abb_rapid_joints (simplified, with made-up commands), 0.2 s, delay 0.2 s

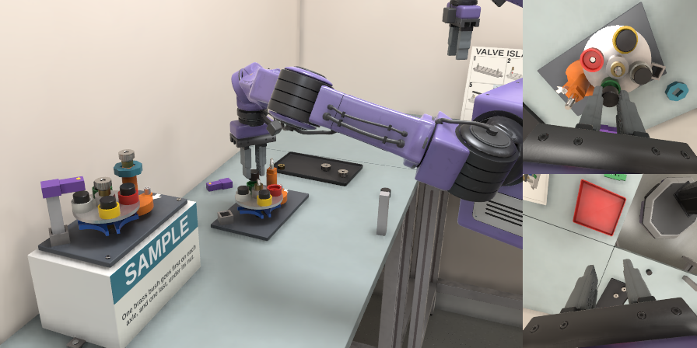R joints 135 66 72 99 -11 -144 36, 449 -349 325, 0 0 -100, -82 57 0, 40. L joints 109 30 59 69 -39 -93 41, 618 215 112, 0 0 -100, 33 95 0, 24. Torso joints 692. Base. Camera -313 1036 653, 68 -61 -41, -68 -74 -1
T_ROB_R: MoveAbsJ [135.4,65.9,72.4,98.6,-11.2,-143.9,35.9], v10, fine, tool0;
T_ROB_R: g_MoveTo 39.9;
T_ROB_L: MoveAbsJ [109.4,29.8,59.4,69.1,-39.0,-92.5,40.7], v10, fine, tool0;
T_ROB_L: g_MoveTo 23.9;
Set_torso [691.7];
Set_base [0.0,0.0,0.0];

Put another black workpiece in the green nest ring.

T_ROB_L: MoveAbsJ [108.5,29.8,59.0,69.1,-39.8,-91.1,40.2], v30, fine, tool0;
T_ROB_L: g_MoveTo 14.9;
